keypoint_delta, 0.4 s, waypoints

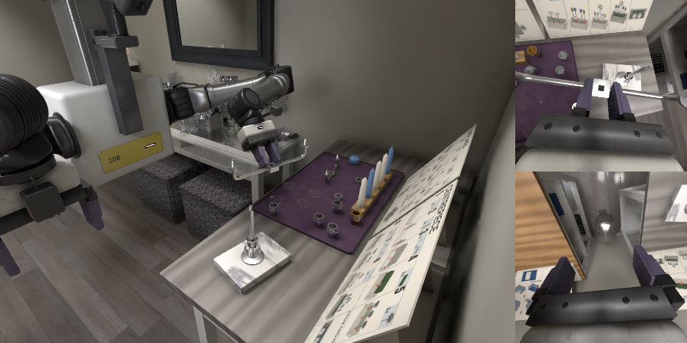R -282 261 297, 0 100 0, 62 0 79, 94. L 24 347 689, 39 71 -59, -84 0 -55, 27. Base. Camera 593, -1 48 88, 100 2 0

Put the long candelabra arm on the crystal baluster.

R500500500500499500500499500 L422519393539501525491501498
